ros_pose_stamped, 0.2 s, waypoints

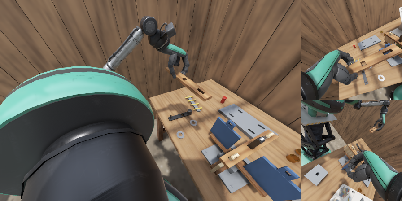R 399 -198 335, 0 0 -100, -23 97 0, 11, tips 15 34 124, 24 60 125, 7 60 125, -10 40 66, -21 39 60. L 383 378 362, -1 -20 -98, -100 8 -1, 30, tips 15 -26 124, 24 -70 125, 7 -71 124, -10 -43 56, -22 -42 51. Base. Head 60 41. Camera 83 75 596, 32 66 -68, 86 -50 -8
right_pose: {position: {x: 0.3995, y: -0.1976, z: 0.3352}, orientation: {x: 0.114, y: -0.993, z: 0.001, w: 0.003}}
right_gripper: {position: 0.0113}
right_thumb: {thumb_x: 0.0150, thumb_y: 0.0336, thumb_z: 0.1243}
right_index: {index_x: 0.0241, index_y: 0.0602, index_z: 0.1250}
right_middle: {middle_x: 0.0066, middle_y: 0.0596, middle_z: 0.1251}
right_ring: {ring_x: -0.0097, ring_y: 0.0401, ring_z: 0.0663}
right_little: {little_x: -0.0214, little_y: 0.0385, little_z: 0.0602}
left_pose: {position: {x: 0.3828, y: 0.3783, z: 0.3617}, orientation: {x: 0.674, y: -0.732, z: 0.071, w: 0.071}}
left_gripper: {position: 0.0298}
left_thumb: {thumb_x: 0.0153, thumb_y: -0.0256, thumb_z: 0.1236}
left_index: {index_x: 0.0240, index_y: -0.0701, index_z: 0.1249}
left_middle: {middle_x: 0.0065, middle_y: -0.0706, middle_z: 0.1241}
left_ring: {ring_x: -0.0100, ring_y: -0.0432, ring_z: 0.0558}
left_little: {little_x: -0.0219, little_y: -0.0418, little_z: 0.0505}
base: {forward: 0.0000, left: 0.0000, turn_left: 0.000}
head: {pan: 1.047, tilt: 0.707}

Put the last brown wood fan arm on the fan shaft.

right_pose: {position: {x: 0.3987, y: -0.1986, z: 0.3354}, orientation: {x: 0.114, y: -0.993, z: 0.000, w: 0.001}}
right_gripper: {position: 0.0114}
right_thumb: {thumb_x: 0.0151, thumb_y: 0.0330, thumb_z: 0.1244}
right_middle: {middle_x: 0.0066, middle_y: 0.0604, middle_z: 0.1249}
right_little: {little_x: -0.0213, little_y: 0.0385, little_z: 0.0602}
left_pose: {position: {x: 0.3820, y: 0.3772, z: 0.3626}, orientation: {x: 0.674, y: -0.732, z: 0.070, w: 0.071}}
left_gripper: {position: 0.0149}
left_thumb: {thumb_x: 0.0195, thumb_y: -0.0587, thumb_z: 0.1105}
left_index: {index_x: 0.0213, index_y: -0.0509, index_z: 0.1185}
left_middle: {middle_x: 0.0055, middle_y: -0.0543, middle_z: 0.1182}
left_ring: {ring_x: -0.0101, ring_y: -0.0434, ring_z: 0.0558}
left_little: {little_x: -0.0211, little_y: -0.0409, little_z: 0.0509}
base: {forward: -0.0003, left: 0.0106, turn_left: 0.072}
head: {pan: 1.045, tilt: 0.707}
